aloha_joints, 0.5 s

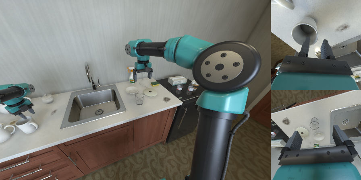R joints -17 18 85 -19 84 20, 571 -258 1244, 0 0 -100, 0 100 0, 94. L joints 12 39 67 -22 68 47, 700 517 1036, 6 3 -100, 78 -62 3, 36. Camera 54 -29 1521, 79 -27 -55, -33 -94 0
[0.211, 0.672, 1.173, -0.390, 1.180, 0.812, 0.38, -0.298, 0.306, 1.487, -0.336, 1.462, 0.354, 1.00]

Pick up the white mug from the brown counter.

[0.217, 0.704, 1.129, -0.375, 1.226, 0.784, 0.38, -0.298, 0.306, 1.487, -0.336, 1.462, 0.354, 1.00]
